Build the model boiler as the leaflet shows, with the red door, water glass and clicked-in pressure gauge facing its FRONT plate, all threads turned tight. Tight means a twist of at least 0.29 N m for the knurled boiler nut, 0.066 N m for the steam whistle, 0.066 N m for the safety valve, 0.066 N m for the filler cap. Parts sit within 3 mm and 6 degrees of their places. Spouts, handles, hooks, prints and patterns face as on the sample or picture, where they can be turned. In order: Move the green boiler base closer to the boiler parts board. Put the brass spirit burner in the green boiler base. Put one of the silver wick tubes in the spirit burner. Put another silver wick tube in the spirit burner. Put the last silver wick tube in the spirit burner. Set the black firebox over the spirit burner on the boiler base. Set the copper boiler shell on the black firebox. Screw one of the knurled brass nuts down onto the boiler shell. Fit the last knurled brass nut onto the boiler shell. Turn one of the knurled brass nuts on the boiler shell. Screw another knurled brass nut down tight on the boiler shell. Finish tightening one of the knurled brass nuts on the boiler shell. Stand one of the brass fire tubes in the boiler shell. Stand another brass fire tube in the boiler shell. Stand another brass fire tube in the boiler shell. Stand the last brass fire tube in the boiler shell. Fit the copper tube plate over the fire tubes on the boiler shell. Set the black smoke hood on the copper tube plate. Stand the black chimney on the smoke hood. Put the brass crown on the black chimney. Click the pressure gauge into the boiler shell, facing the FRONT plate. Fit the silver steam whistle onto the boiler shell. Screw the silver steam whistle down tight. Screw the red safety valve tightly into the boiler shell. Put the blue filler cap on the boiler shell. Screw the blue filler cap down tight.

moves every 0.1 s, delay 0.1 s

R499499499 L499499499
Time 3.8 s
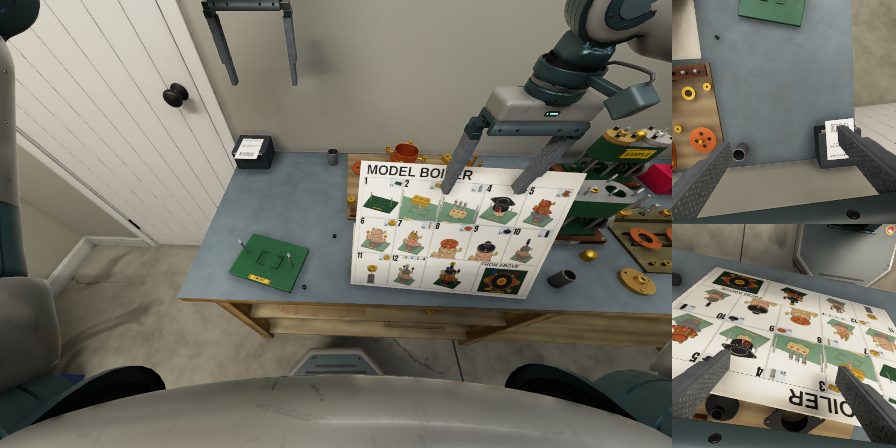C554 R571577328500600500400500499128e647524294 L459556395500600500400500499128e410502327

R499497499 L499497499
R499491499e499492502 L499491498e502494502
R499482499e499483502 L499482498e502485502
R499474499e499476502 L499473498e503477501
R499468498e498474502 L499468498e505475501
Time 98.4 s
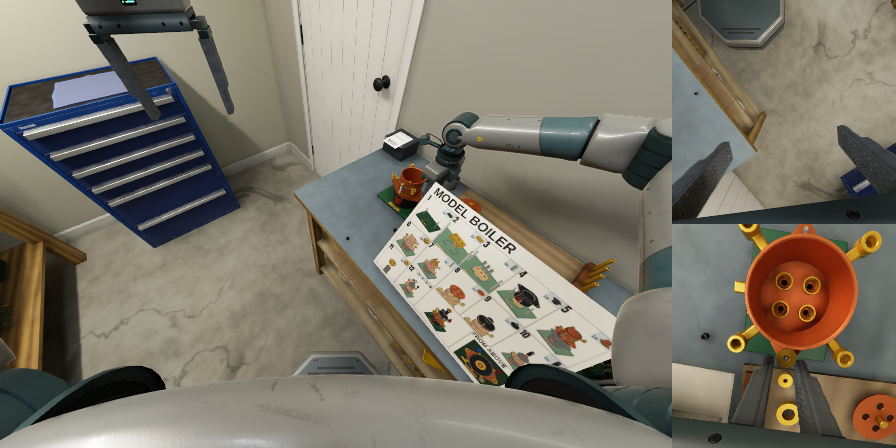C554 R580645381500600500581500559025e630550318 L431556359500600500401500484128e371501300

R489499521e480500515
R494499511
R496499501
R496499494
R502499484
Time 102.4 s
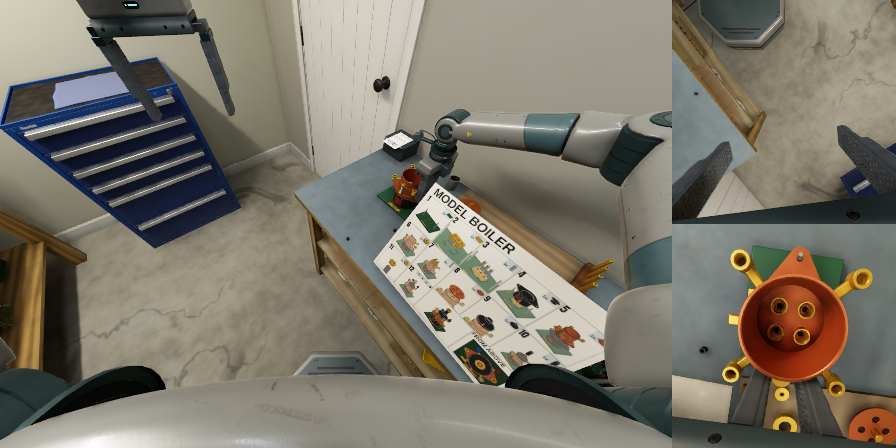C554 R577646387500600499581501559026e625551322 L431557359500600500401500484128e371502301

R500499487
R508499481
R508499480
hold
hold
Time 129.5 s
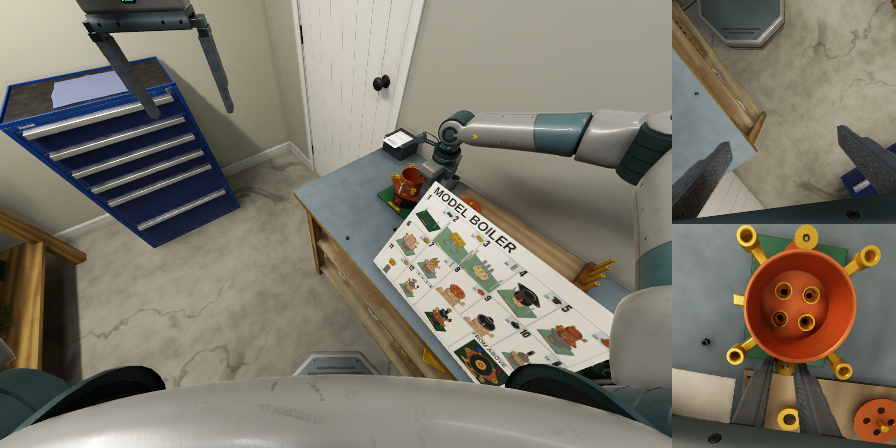C554 R577645384500600500581500558025e627549320 L431555359500600500401500484128e371501300

hold
hold
hold
R500499497500499501504
R503499496
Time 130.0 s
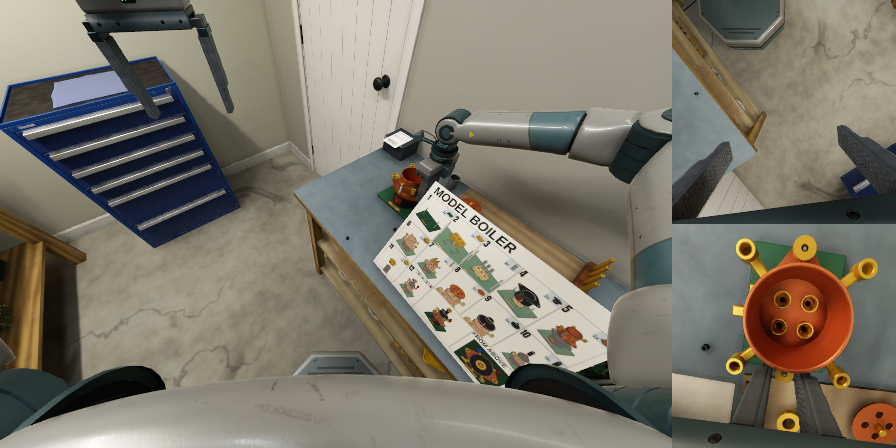C554 R576645385500600500581500558027e626549321 L431555359500600500401500484128e371501300

hold
R503499498
hold
hold
hold
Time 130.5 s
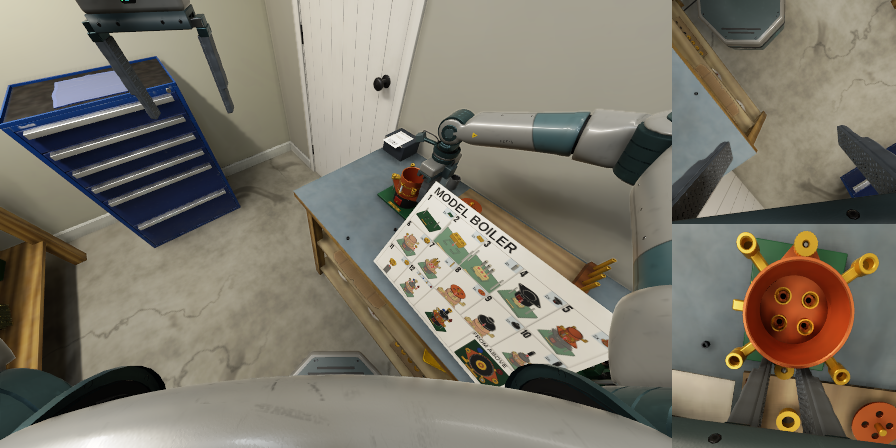C554 R577645384500600500581500559029e627549320 L431555359500600500401500484128e371501300

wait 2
R500488499
R500476499
R500460500
R499451501
R494454507
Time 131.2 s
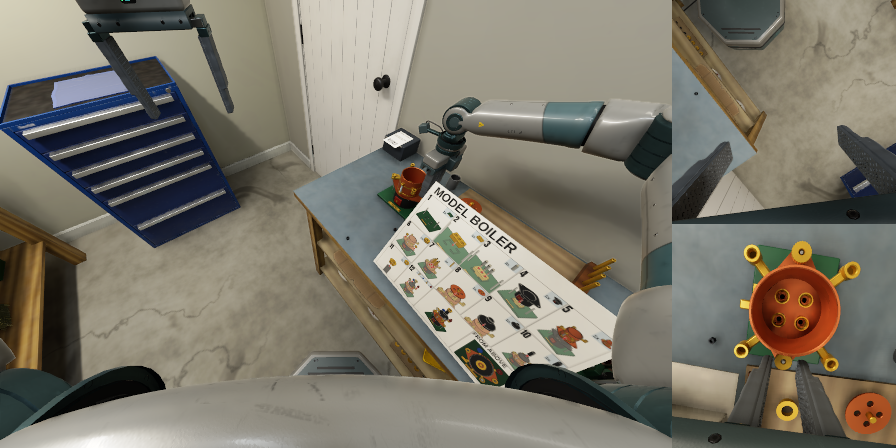C554 R578636384500600500581500559029e628546319 L431555359500600500401500484128e371501300

R488464515500500500503e483483512
R479479527
R471490539
R466498546
R465501548
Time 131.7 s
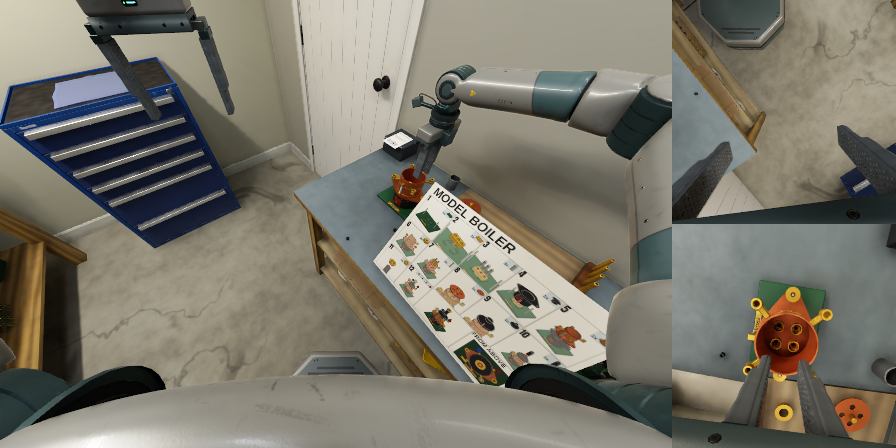C554 R569624396499600499581501559032e620540325 L431556359500600500401500484128e371501301

R470508540
R478518530501500499503
R487533517
R494544509502500500500
R499544503
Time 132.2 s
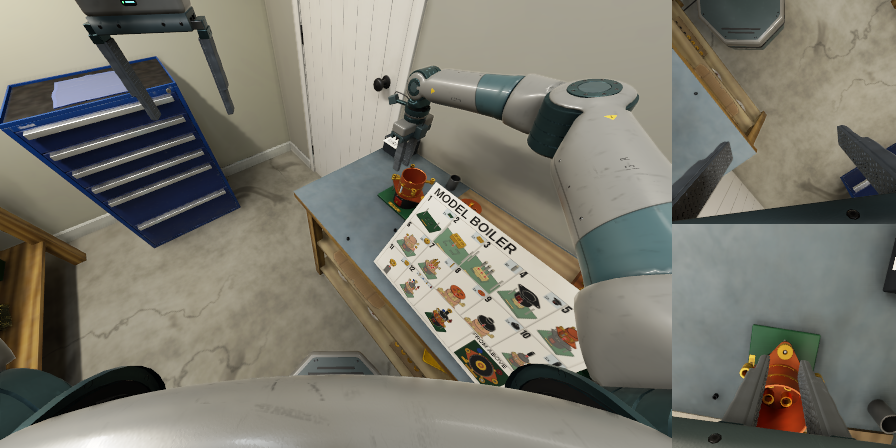C554 R558633411500600499581501559035e598547336 L431556359500600500401500484128e371501300

R501535500
R500520499
hold
hold
hold
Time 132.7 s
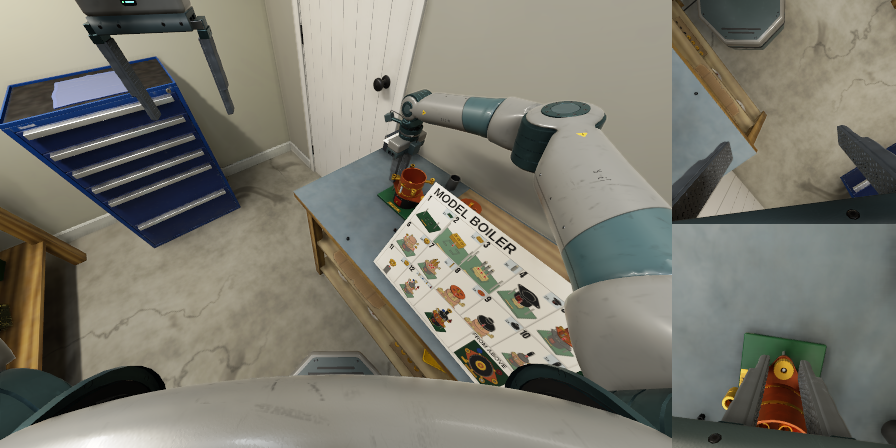C554 R558645411500600500581500559035e596555337 L431556359500600500401500484128e371501300

hold
R501499499500500500490
hold
R501499497
R502500491
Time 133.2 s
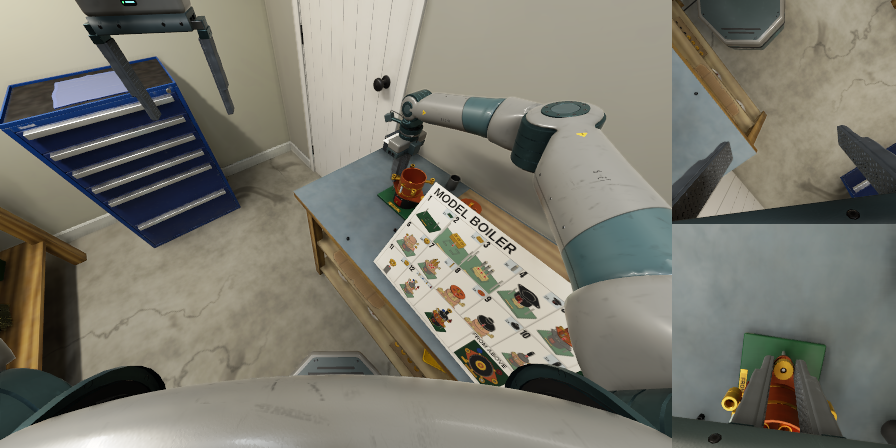C554 R558645411500600500581500559025e596555337 L431556359500600500401500484128e371501300

R504500487
R507500490
R508500498
R499499511
R490499520
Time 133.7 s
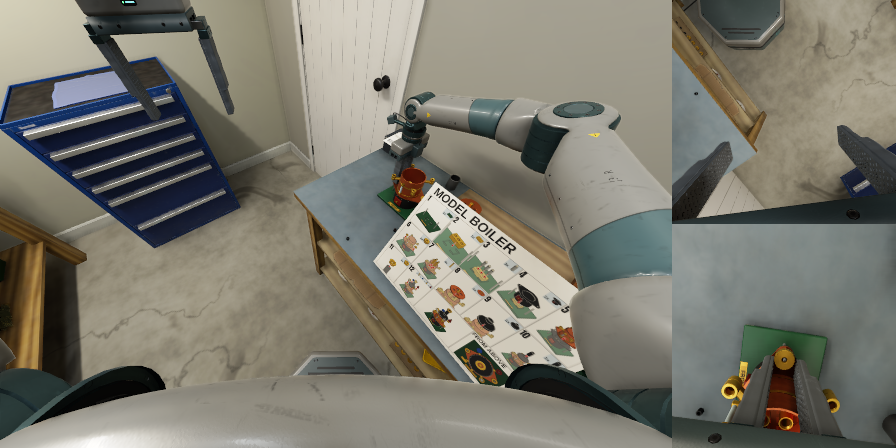C554 R560645409500600500581500559025e599555336 L431556359500600500401500484128e371501300

R490499519
R494499511
R496498501
R496498493
R503498483
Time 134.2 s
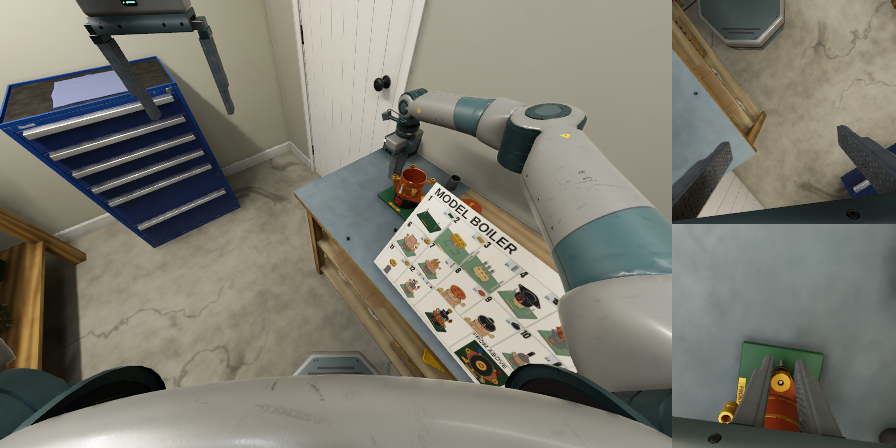C554 R556645414500600500581500559025e591557338 L431556359500600500401500484128e371501300

R512498477
R510498478
R506498487
R504499496
R504499504
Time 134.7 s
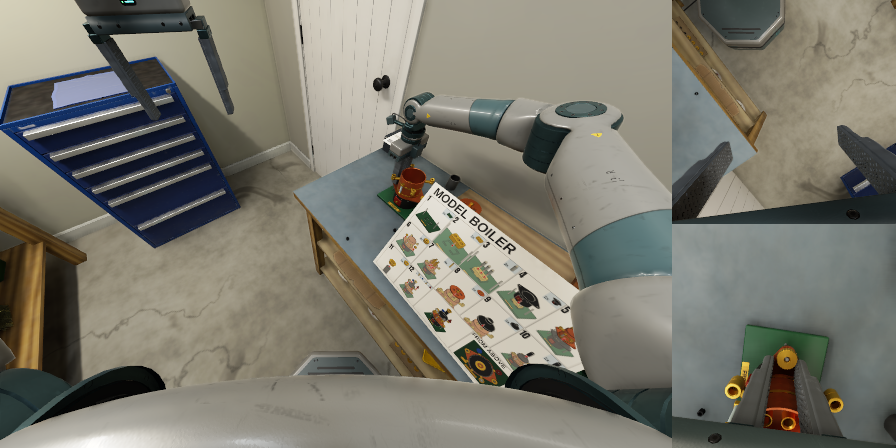C554 R559645408500600501581499559025e600554335 L431556359500600500401500484128e370501300

R498499514
R490499521
R490499519
R494499511
R496499501
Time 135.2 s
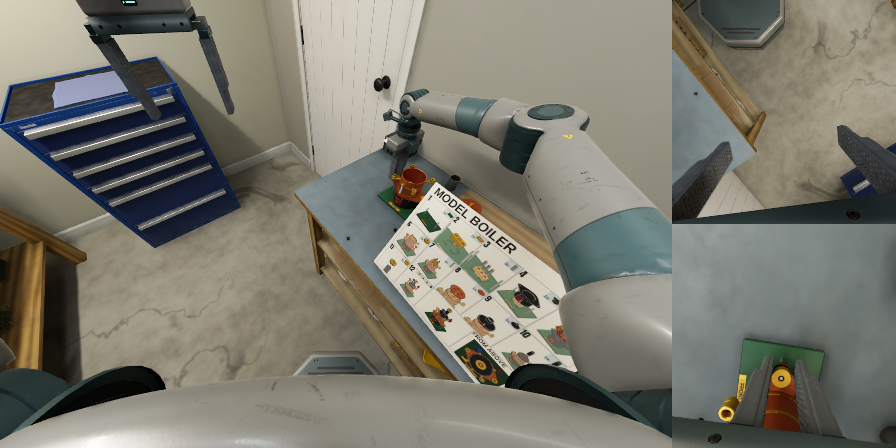C554 R557645414499600499581501559026e592557339 L431556359500600500401500484128e371501301

R496499493
R503498483e515493496
R512498476
R510498478
R506498487
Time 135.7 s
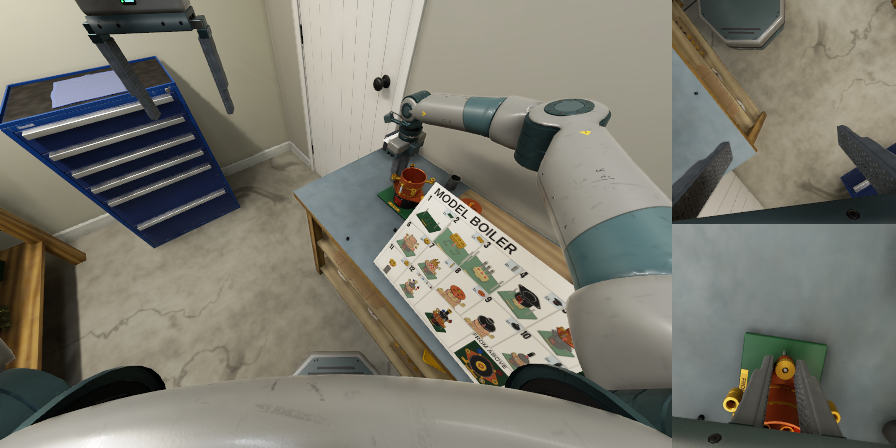C554 R559645409500600501581499559026e596554336 L431556359500600500401500484128e371501300

R504498497
R504498504
R498498514
R489499521
R490499519
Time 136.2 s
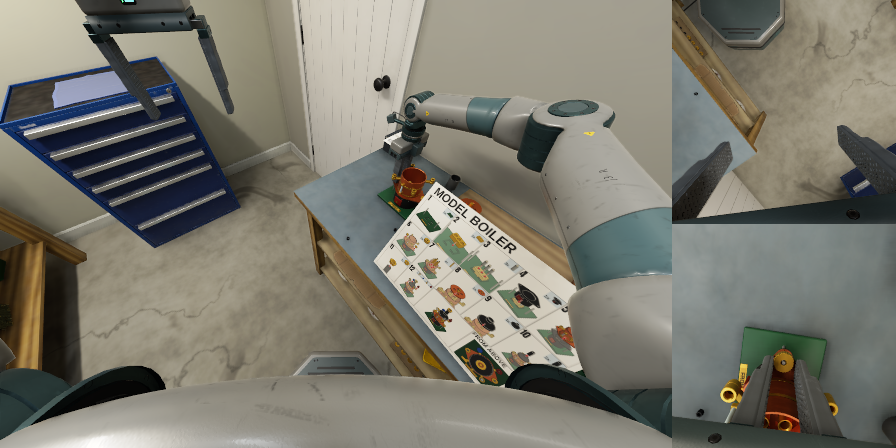C554 R559645411500600500581501559026e598554337 L431556359500600500401500484128e371501301

R494499511
R496499500
R496499493
R503498483
R512498477
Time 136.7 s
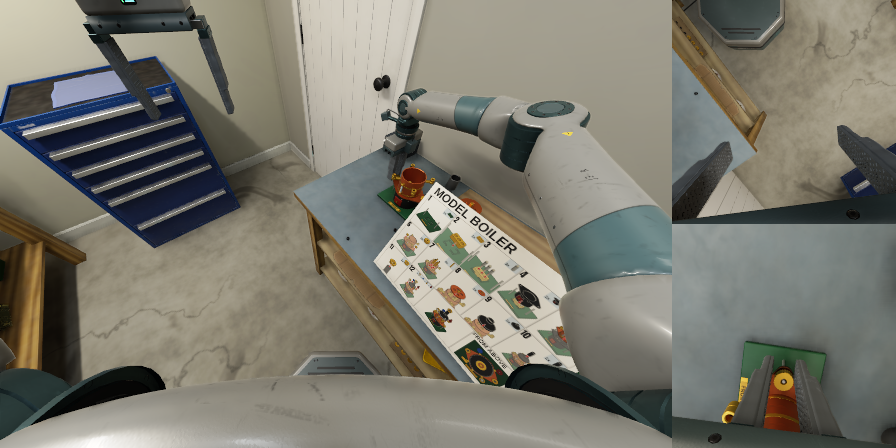C554 R556645413500600500581500559026e591556338 L431556359500600500401500484128e371501300

R510498478
R506498486
R504498496
R504498504
R499498512
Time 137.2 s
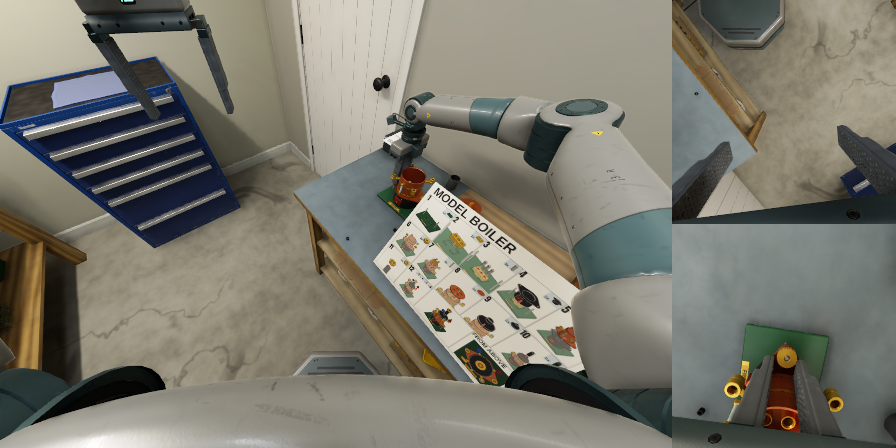C554 R560645408500600501581500559025e600554336 L431556359500600500401500484128e371501300

R492499517
R493499516
hold
R501499503
R503499501
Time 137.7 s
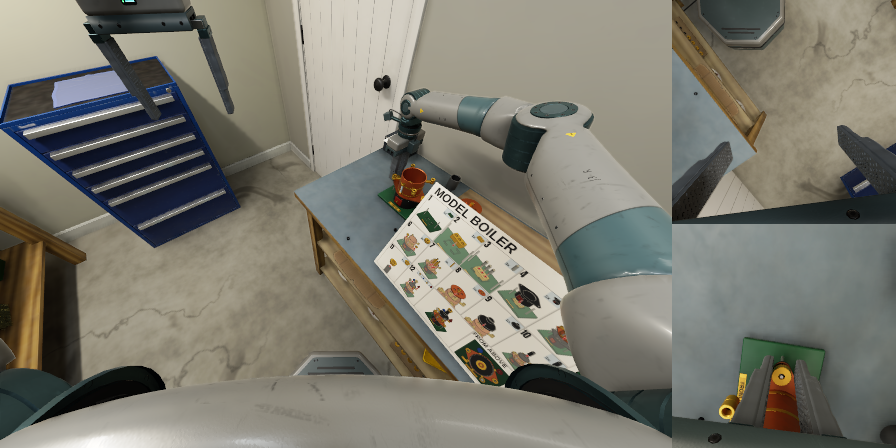C554 R558645414499600499581501559026e593556338 L431556359500600500401500484128e371501300

hold
R503499501
R501500502
R499501503
R496501501
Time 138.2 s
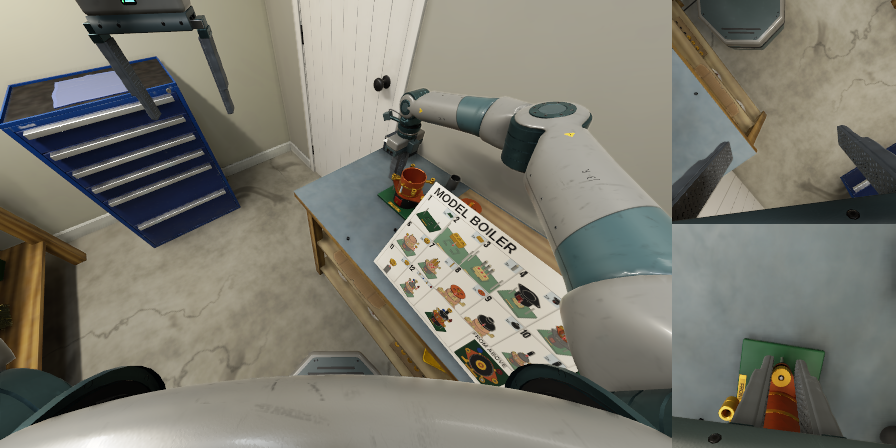C554 R557645414499600499581501559026e592556338 L431556359500600500401500484128e371501300

R497501497
R504500486
R513499477
R512498479
R507498487
